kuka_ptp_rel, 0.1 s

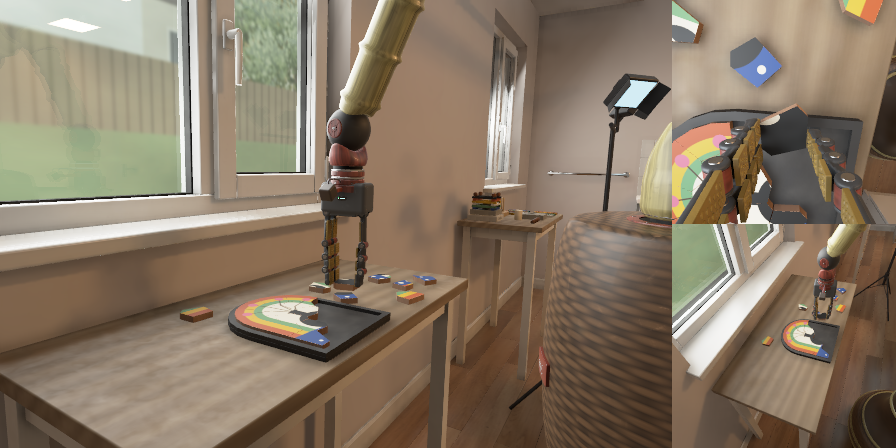R joints 26 25 35 90 -1 28 72, 527 -248 78, 1 -1 -100, -99 13 -1, 43. Torso joints 314. Camera 296 576 289, 29 -95 -13, -96 -30 2

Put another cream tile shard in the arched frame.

PTP_REL {A1 -2.14, A2 -0.28, A3 0.55, A4 0.63, A5 0.31, A6 -1.06, A7 4.81}
GRIP(37.2)
